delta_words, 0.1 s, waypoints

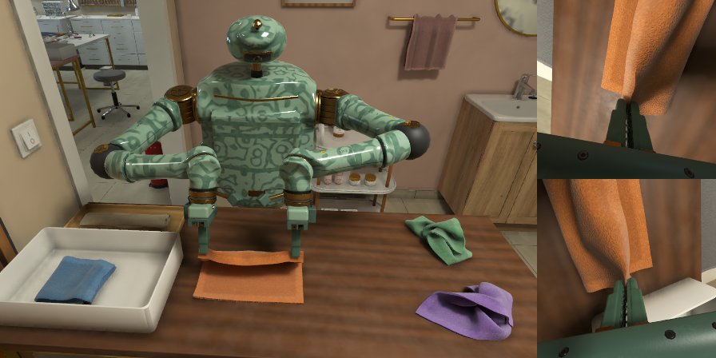R -161 594 661, -2 94 -34, -5 -34 -94, 4. L 66 594 648, -2 94 -34, 4 34 94, 4. Base. Camera 686, 0 51 86, 100 0 0

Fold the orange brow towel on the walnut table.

R left 3 down 43 near 40 tipnear 7 close 3 L left 2 down 42 near 39 tipnear 6 tipleft 1 close 2 B500500500
